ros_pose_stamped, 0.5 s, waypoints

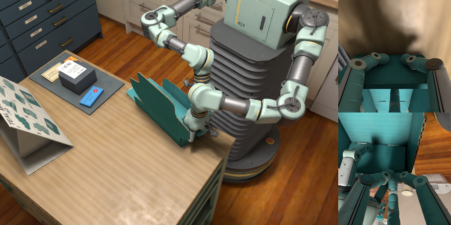R 473 94 85, 17 31 -93, -84 55 3, 0, tips 0 -8 146, 0 3 142, -11 2 147. L 538 99 34, 0 -10 -99, 90 43 -5, 34, tips 0 22 146, 19 -10 145, -27 -15 146. Base. Camera 1103 551 1031, -44 -46 -77, -71 70 -1
right_pose: {position: {x: 0.4729, y: 0.0943, z: 0.0852}, orientation: {x: -0.466, y: 0.866, z: 0.100, w: 0.153}}
right_gripper: {position: 0.0000}
right_thumb: {thumb_x: 0.0000, thumb_y: -0.0078, thumb_z: 0.1460}
right_index: {index_x: 0.0000, index_y: 0.0030, index_z: 0.1418}
right_middle: {middle_x: -0.0113, middle_y: 0.0024, middle_z: 0.1466}
left_pose: {position: {x: 0.5383, y: 0.0988, z: 0.0338}, orientation: {x: 0.530, y: 0.846, z: -0.045, w: 0.026}}
left_gripper: {position: 0.0336}
left_thumb: {thumb_x: 0.0000, thumb_y: 0.0224, thumb_z: 0.1457}
left_index: {index_x: 0.0187, index_y: -0.0098, index_z: 0.1453}
left_middle: {middle_x: -0.0270, middle_y: -0.0151, middle_z: 0.1461}
base: {forward: 0.0000, left: 0.0000, turn_left: 0.000}

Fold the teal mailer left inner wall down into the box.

right_pose: {position: {x: 0.4760, y: 0.0894, z: 0.0718}, orientation: {x: -0.463, y: 0.869, z: 0.095, w: 0.147}}
right_gripper: {position: 0.0001}
right_thumb: {thumb_x: 0.0000, thumb_y: -0.0024, thumb_z: 0.1438}
right_index: {index_x: 0.0103, index_y: -0.0086, index_z: 0.1447}
right_middle: {middle_x: 0.0040, middle_y: 0.0002, middle_z: 0.1395}
left_pose: {position: {x: 0.5393, y: 0.0992, z: 0.0326}, orientation: {x: 0.530, y: 0.846, z: -0.046, w: 0.025}}
left_gripper: {position: 0.0353}
left_thumb: {thumb_x: 0.0000, thumb_y: 0.0222, thumb_z: 0.1455}
left_index: {index_x: 0.0200, index_y: -0.0116, index_z: 0.1458}
left_middle: {middle_x: -0.0271, middle_y: -0.0156, middle_z: 0.1462}
base: {forward: 0.0001, left: 0.0000, turn_left: 0.000}
